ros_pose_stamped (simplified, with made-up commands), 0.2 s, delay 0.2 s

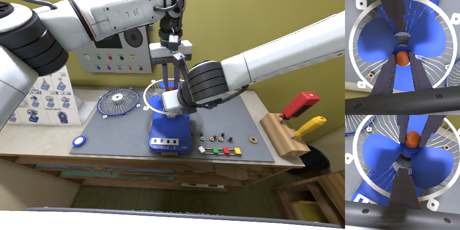R 474 8 168, 58 23 -79, 36 -93 0, 0. L 543 25 200, 0 0 -100, -29 96 0, 28. Camera 147 3 490, 65 3 -76, 4 -100 0
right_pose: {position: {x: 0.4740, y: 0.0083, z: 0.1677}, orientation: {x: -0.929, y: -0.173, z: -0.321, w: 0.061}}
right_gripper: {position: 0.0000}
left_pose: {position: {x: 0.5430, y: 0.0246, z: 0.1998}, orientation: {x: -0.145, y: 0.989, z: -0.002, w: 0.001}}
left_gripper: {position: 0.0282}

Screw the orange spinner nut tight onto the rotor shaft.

right_pose: {position: {x: 0.4744, y: 0.0083, z: 0.1674}, orientation: {x: -0.929, y: -0.173, z: -0.321, w: 0.061}}
left_pose: {position: {x: 0.5433, y: 0.0247, z: 0.1977}, orientation: {x: 0.247, y: 0.969, z: 0.001, w: -0.002}}
left_gripper: {position: 0.0000}
